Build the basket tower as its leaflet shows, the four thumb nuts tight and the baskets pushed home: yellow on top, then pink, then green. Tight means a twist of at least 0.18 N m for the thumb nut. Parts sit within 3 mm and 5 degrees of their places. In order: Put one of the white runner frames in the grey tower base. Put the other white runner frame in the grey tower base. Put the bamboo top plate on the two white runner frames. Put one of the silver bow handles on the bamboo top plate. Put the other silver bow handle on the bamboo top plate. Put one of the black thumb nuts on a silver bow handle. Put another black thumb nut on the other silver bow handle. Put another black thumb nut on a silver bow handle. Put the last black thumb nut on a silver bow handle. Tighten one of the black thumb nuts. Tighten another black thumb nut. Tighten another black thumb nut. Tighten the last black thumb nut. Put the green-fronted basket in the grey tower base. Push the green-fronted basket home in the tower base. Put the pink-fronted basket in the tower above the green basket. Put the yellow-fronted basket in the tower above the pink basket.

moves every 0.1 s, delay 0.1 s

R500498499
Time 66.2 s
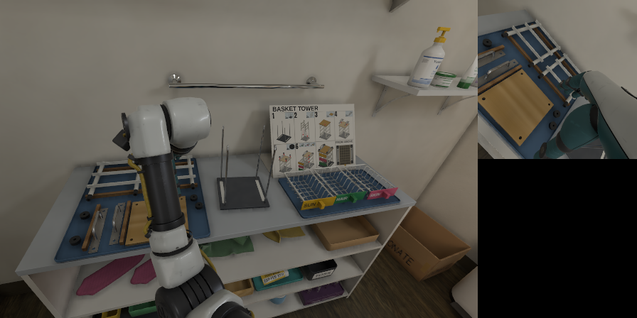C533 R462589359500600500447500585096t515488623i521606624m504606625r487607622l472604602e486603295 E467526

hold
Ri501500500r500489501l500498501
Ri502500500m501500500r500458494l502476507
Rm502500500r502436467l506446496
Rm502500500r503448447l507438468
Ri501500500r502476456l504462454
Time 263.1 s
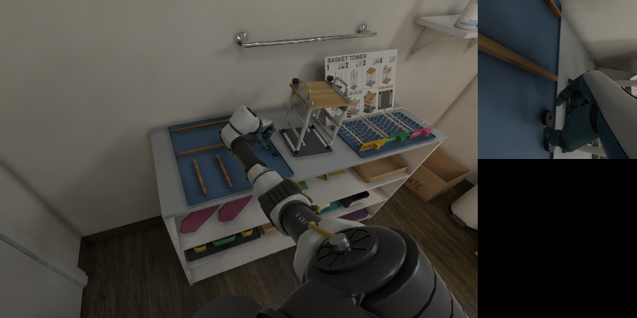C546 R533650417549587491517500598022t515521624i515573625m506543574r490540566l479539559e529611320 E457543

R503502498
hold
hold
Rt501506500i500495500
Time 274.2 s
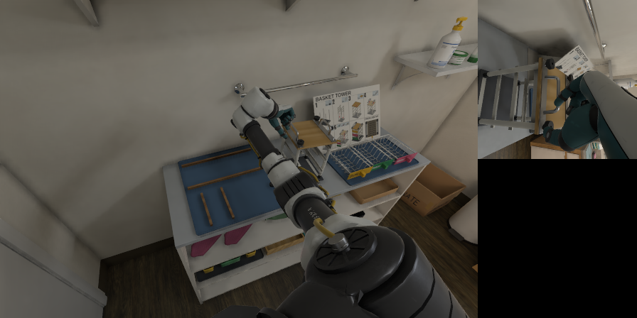C543 R541625420554584491527493596022t515521624i515573625m506544574r490540566l478540559e533606327 E457543

R484543497499482500500
R487547496498484501500
R491549494497485502500
R494549492497486503500
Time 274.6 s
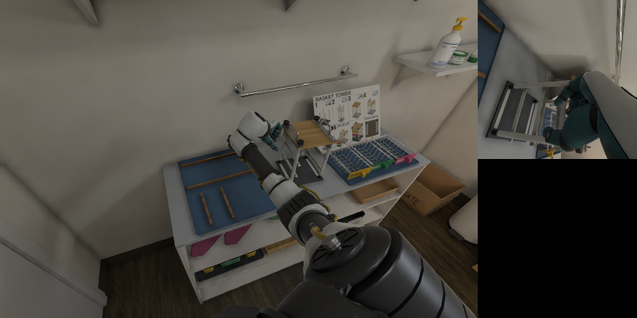C543 R533642420555583503502495600022t515521624i515573625m506544574r490540566l478540559e535614320 E457543

R496548491497487503500
R498548489497487503500
R499547487498486503500
R501546486499486502500
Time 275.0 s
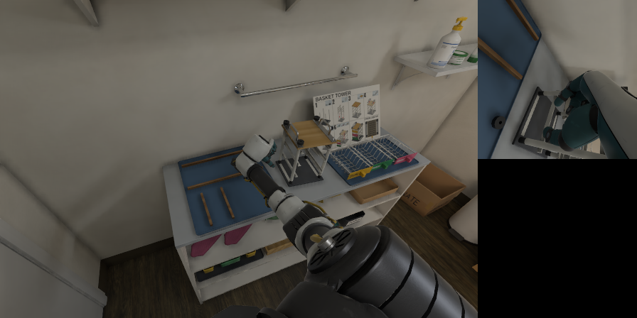C543 R531663417551585510483499598022t515521624i515573625m506544574r490540566l478540559e539619313 E457543

R501541487500486502500
R501534488500487501500
R501523491500490500500
R500515494500493500500
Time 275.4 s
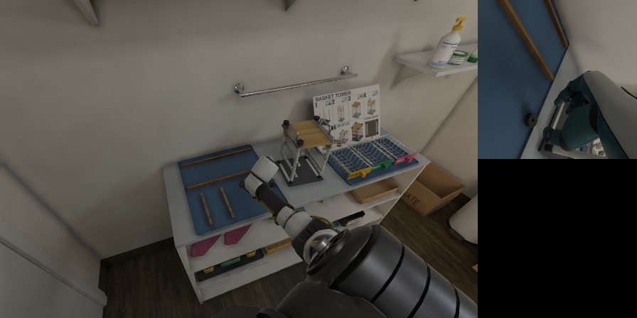C543 R531680413547587518464500593022t515521624i515573625m506544574r490540566l478540559e543623307 E457543

R499506497
hold
R500498499
hold
hold
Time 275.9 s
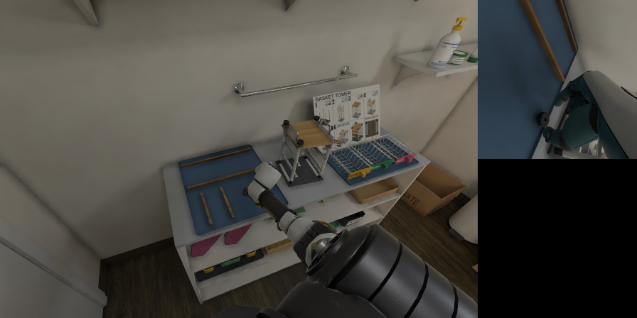C543 R531685411545587521458500591022t515521624i515573625m506544574r490540566l478540559e543623305 E457543

hold
hold
R499498500
hold
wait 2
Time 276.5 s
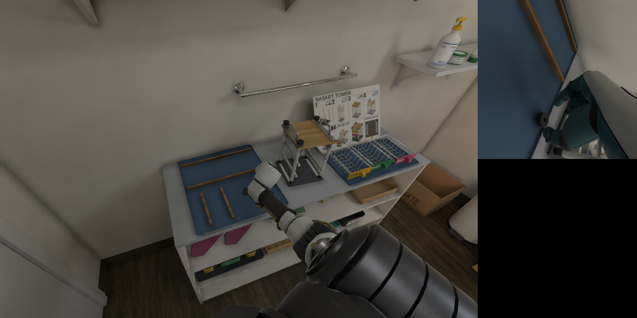C543 R531685412545587521458500591022t515521624i515573625m506544574r490540566l478540559e543623306 E457543

R502502500
R504506501
R506512502
R508515503
R507513502
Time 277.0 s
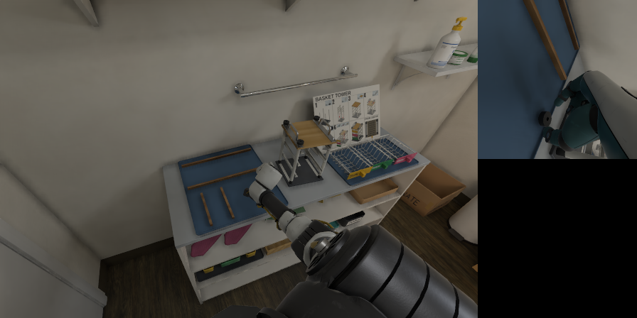C543 R533688412545587521458500591022t515521624i515573625m506544574r490540566l478540559e542623307 E457543

R505507502
R503503500
hold
hold
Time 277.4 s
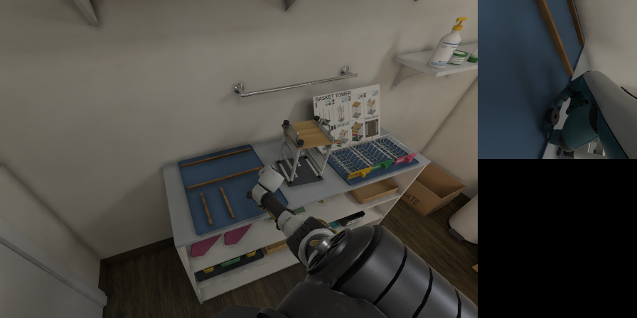C543 R535692413545587521458500591022t515521624i515573625m506544574r490540566l478540559e540623308 E457543

Rt501507500i500495500
Rt501504500
Rt501506499i500495499m500500499r500500499l501500499
Rt500504500i500497500m500500501r500500501l501500500
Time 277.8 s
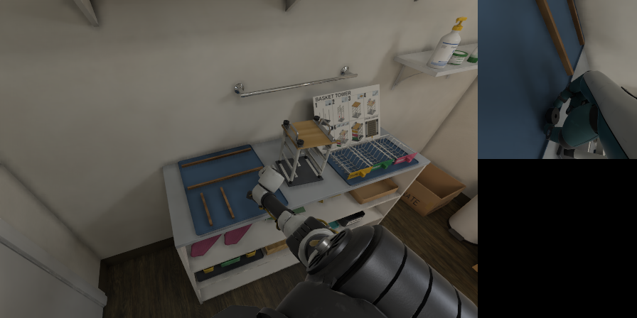C543 R535692413545587521458500591016t515526624i516569625m506544574r490540566l478540559e540623308 E457543

Ri500497500
Rt499503500r500500501
Rt500499500i500499500
Rt500504499i500497499m500500499r500500499
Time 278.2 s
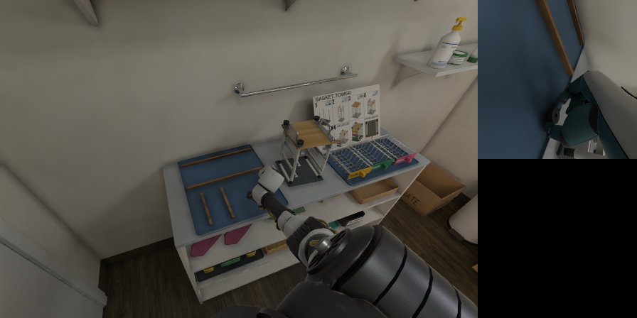C543 R535692413545587521458500591012t515528624i516567625m506544575r490540566l479540559e540623308 E457543

Rt501508498i501493498m500500497r500500497l500500498
Rt501512497i501490497
Rm500500497r500500497l500500497
Ri501490498m500500497r500500497
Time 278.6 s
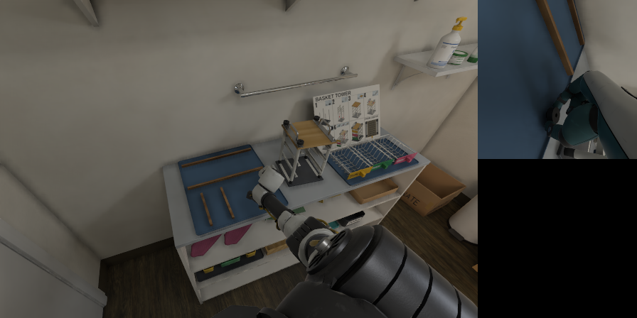C543 R535692413545587521458500591009t515530624i516566625m506544572r490540564l479540557e540623308 E457543

Rm500500497r500500497l501501498
Rm500500497r500500497l501501498
Rm500500497r500500497l500501498
hold
Rm500500497r500501497l500500498
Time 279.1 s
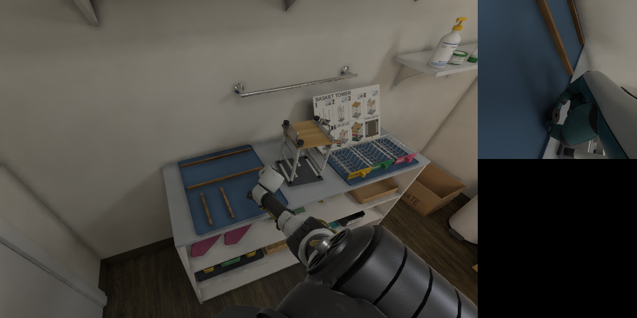C543 R535692413545587521458500591009t515530624i515565625m507544567r490540559l479541554e540623308 E457543

hold
R499496499m500500497l500501498
R499492499
R497485498500499500500m500501498r499501499
R494477498500498500500
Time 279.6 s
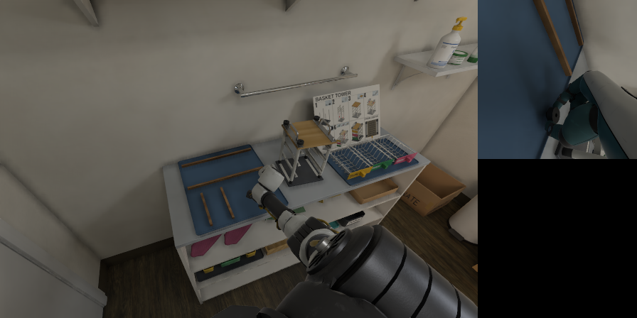C543 R535691413545587521458500591009t515530624i515565625m507544564r490541557l478542552e540623308 E457543

R487469496500497499500
R477464494500495499500r500502499l500500499
R469461491500492499500
R465459489500491499500
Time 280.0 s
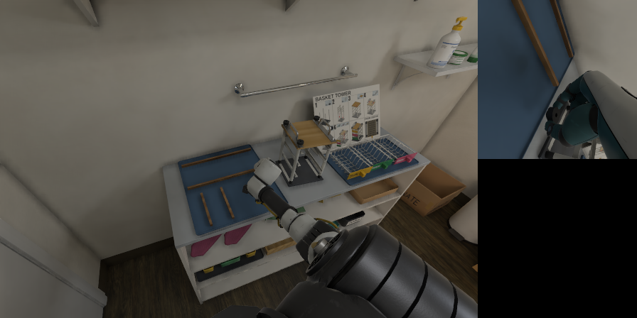C543 R528678412545586524453500588010t515530624i515565625m507545563r490543556l478542551e545623306 E457543

R463459487499490499500
R463459485499490500500
R464459483499490501500
R465458481499490501500
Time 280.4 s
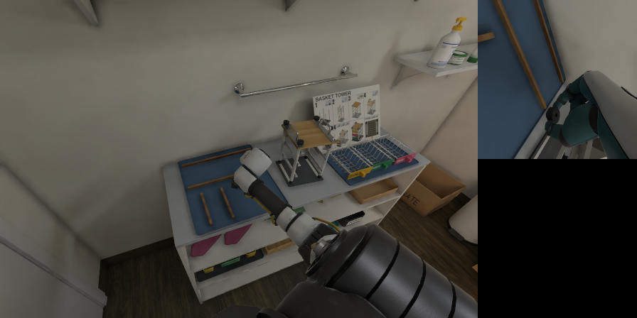C543 R513662407542586530441501581010t515530624i515565625m507545563r490543556l478542551e546623304 E457543

R466457479499489501500
R468457478499489501500
R470457476499488501500
R472458475499488500500
